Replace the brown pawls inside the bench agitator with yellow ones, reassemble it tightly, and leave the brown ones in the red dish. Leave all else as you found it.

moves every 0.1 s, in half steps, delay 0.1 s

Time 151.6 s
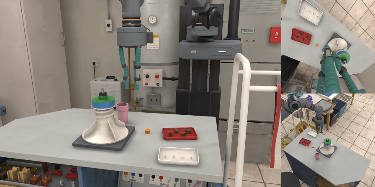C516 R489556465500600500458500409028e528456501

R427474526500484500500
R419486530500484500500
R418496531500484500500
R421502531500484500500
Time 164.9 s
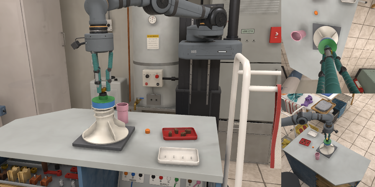C516 R462563474500600499557499418027e514487503

hold
R500500503501494498510
R500500503503484500507
R502500501500446500500
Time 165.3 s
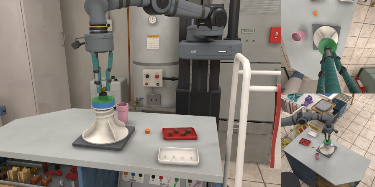C516 R462563475500600500557500418029e514487503

R503500497500410500500
R501500498500394500500e502486501
R500500500500390500500
R500500500500390500500
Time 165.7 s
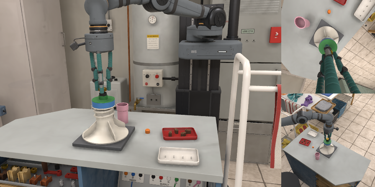C516 R463563475500600500593500463035e514485503

R498498499500390500500
R500500500500392500500
R500500500500392500500
R500500500500392500500e497490500
